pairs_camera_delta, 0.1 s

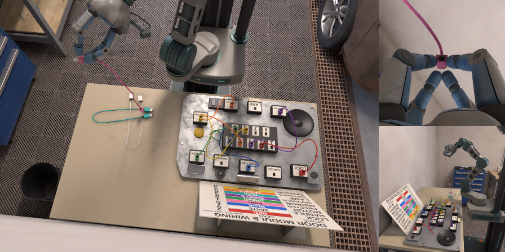R -265 -184 650, -62 77 15, -27 -3 -96, 17, tips 0 -23 157, 23 0 156, 0 13 152, -13 0 152. Base. Camera 1074, 1 -38 -93

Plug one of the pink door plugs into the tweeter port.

position x=+0 y=+0 z=+0 grip=-15 thumb thumb_x=+0 thumb_y=+7 thumb_z=-3 index index_x=-10 index_y=-2 index_z=-5 middle middle_x=+0 middle_y=+0 middle_z=+0 ring ring_x=+0 ring_y=+0 ring_z=+0 | base forward=+0 left=+0 turn_left=+0.0
